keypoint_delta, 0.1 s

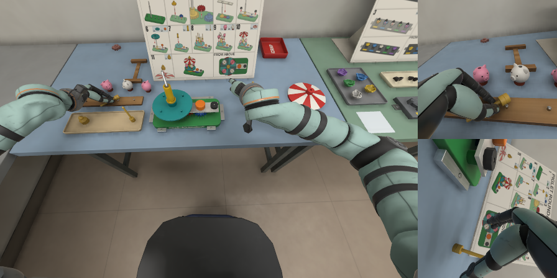R 125 381 388, 48 65 59, -74 -6 67, 81, tips 13 -10 103, 20 89 104, 6 90 105. L -368 420 390, 49 82 30, 52 0 -85, 0, tips 14 -32 104, 14 -46 106, 5 -37 58. Base. Head 1 46. Camera 439, 0 88 47, 100 0 0

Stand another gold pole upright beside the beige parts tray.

R500500500t500500500i499500500m500500500 L492500496500500499500500499t500495498i501505499m500500501 B500500500
